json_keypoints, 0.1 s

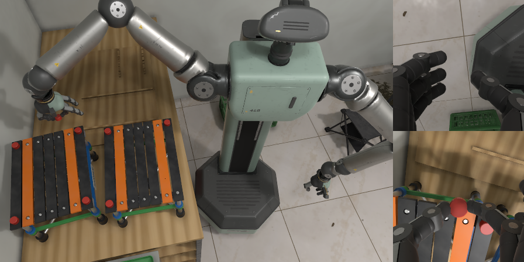R 114 -778 1120, -16 -15 -97, -51 86 -5, 16, tips 0 -18 143, 23 78 145, 0 16 145, -23 81 144. L 154 354 534, 0 0 -100, 0 -100 0, 30, tips 0 25 145, 23 -23 146, 0 -23 146, -23 -23 146. Base. Camera 769 -253 2050, -54 -1 -84, -1 100 0
{"right": {"points": [133.6, -760.3, 1237.3, 123.1, -793.9, 1121.1, 104.7, -762.7, 1119.5], "thumb": [0.0, -17.8, 143.3], "index": [23.0, 78.5, 144.7], "middle": [0.0, 16.2, 145.1], "ring": [-23.0, 80.7, 144.5]}, "left": {"points": [153.6, 354.3, 654.3, 154.1, 329.1, 534.4, 154.0, 379.2, 534.3], "thumb": [0.0, 24.7, 144.8], "index": [23.0, -23.1, 146.3], "middle": [0.0, -23.1, 146.3], "ring": [-23.0, -23.1, 146.3]}, "base": [0.0, 0.0, 0.000]}

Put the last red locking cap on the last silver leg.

{"right": {"points": [161.2, -713.1, 1250.7, 143.3, -732.1, 1133.1, 136.5, -711.9, 1132.8], "thumb": [0.0, 15.2, 124.1], "index": [23.0, 78.5, 144.6], "middle": [0.0, -30.9, 110.2], "ring": [-23.0, 80.6, 144.5]}, "left": {"points": [153.6, 354.2, 654.5, 153.9, 329.0, 534.5, 153.9, 379.0, 534.4], "thumb": [0.0, 24.4, 144.2], "index": [23.0, -23.2, 146.2], "middle": [0.0, -23.2, 146.2], "ring": [-23.0, -23.2, 146.2]}}
